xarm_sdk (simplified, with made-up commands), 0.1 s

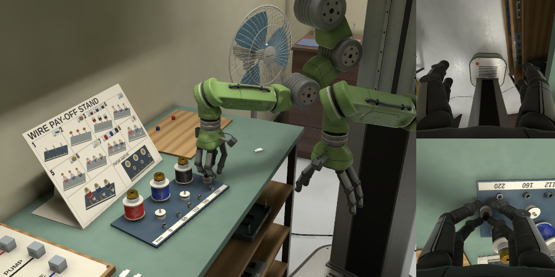R 400 -346 56, 0 -1 -100, 99 11 0, 11, tips 18 -14 146, 18 13 146, -18 11 146, -18 -12 146. L 387 35 125, 0 0 -100, 0 -100 0, 126, tips 18 74 147, 18 -74 147, -18 -74 147, -18 74 147. Base. Camera 1255 439 748, -65 -61 -45, -67 74 -3
right.set_servo_cartesian([400.2, -346.4, 55.6, -180.0, 0.3, 96.6])
right.set_gripper_position(74)
right.move_thumb(18.5, -14.1, 146.3)
right.move_index(18.4, 13.0, 146.4)
right.move_middle(-18.4, 10.8, 145.7)
right.move_ring(-18.4, -12.2, 146.3)
left.set_servo_cartesian([387.1, 35.0, 124.7, -180.0, 0.1, 0.0])
left.set_gripper_position(850)
left.move_thumb(18.4, 74.0, 146.6)
left.move_index(18.4, -74.1, 146.5)
left.move_middle(-18.4, -74.1, 146.5)
left.move_ring(-18.4, 74.1, 146.5)
base.move(0.0, 0.0, 0.0)

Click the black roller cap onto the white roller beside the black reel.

right.set_servo_cartesian([400.5, -346.4, 57.6, -179.9, -0.2, 96.6])
right.set_gripper_position(174)
right.move_thumb(18.5, -21.0, 146.3)
right.move_index(18.4, 21.1, 146.6)
right.move_middle(-18.4, 21.8, 146.4)
right.move_ring(-18.4, -22.0, 146.4)
left.set_servo_cartesian([387.2, 34.8, 124.9, -180.0, 0.1, 0.0])
